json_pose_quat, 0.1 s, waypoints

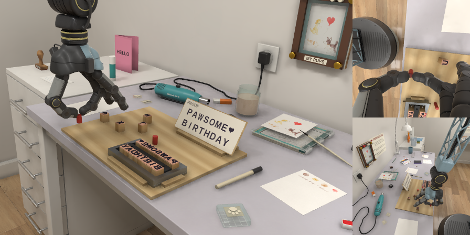R 483 26 61, 0 0 -100, 100 2 0, 5, tips 0 -16 158, 30 114 166, 0 12 160, -30 116 164. Base. Camera 75 -712 399, 66 65 -38, 72 -70 5
{"arm": {"position": [0.483, 0.026, 0.061], "rotation": [0.000, -0.699, -0.715, -0.001], "gripper": 0.005, "thumb": [0.000, -0.016, 0.158], "index": [0.030, 0.114, 0.166], "middle": [0.000, 0.012, 0.160], "ring": [-0.030, 0.116, 0.164]}, "base": [0.000, 0.000, 0.000]}

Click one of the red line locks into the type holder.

{"arm": {"position": [0.493, -0.081, 0.068], "rotation": [0.001, -0.700, -0.714, -0.001], "gripper": 0.000, "thumb": [0.000, -0.013, 0.156], "index": [0.030, 0.111, 0.168], "middle": [0.000, 0.009, 0.158], "ring": [-0.030, 0.111, 0.168]}, "base": [-0.001, 0.000, 0.000]}
